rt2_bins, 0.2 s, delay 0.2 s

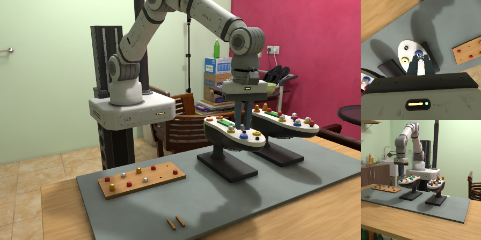R 702 101 201, -1 1 -100, -45 -89 0, 14. Base. Camera 1236 -423 445, -82 49 -30, 52 85 -2

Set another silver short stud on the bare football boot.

0 128 128 128 128 128 128 255 128 128 128
